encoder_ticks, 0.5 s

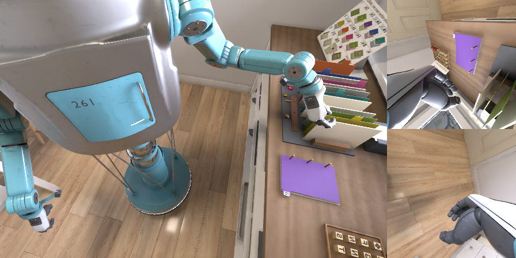R joints -23 18 7 80 2 -48 7, 145 -444 619, -51 -21 -84, 86 -24 -46, 40, tips 15 19 125, 21 74 125, 4 75 126. L joints -27 28 53 113 43 -55 -87, 279 663 970, 23 83 -50, -83 44 35, 12, tips 15 -34 124, 21 -60 125, 4 -60 125. Torso joints 379. Base. Camera 468 95 1464, -51 19 -84, 35 94 0
1789,2256,2128,2959,2068,1502,2125,40,15,19,125,21,74,125,4,75,126,1741,2362,2654,3336,2533,1422,1053,12,15,-34,124,21,-60,125,4,-60,125,379,0,0,2048

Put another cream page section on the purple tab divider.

1784,2254,2129,2965,2065,1502,2127,41,15,19,125,21,74,126,4,75,126,1738,2360,2657,3334,2537,1425,1049,12,15,-34,124,21,-60,125,4,-60,125,379,-24,17,2048
